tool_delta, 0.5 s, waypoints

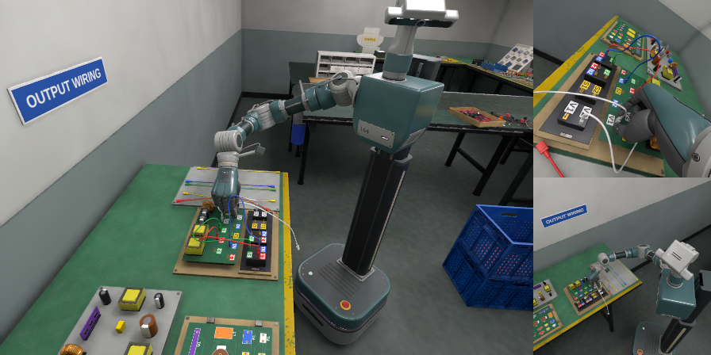R -70 576 689, 17 98 -9, -16 -6 -99, 4, tips 15 33 124, 15 61 126, 6 43 73, -10 40 68, -21 39 59. Base. Camera 1425, 3 54 84, 100 -5 0

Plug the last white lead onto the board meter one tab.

R500500495501497499501t500500500i500500500m500501501r499501500l500500500 B500500500
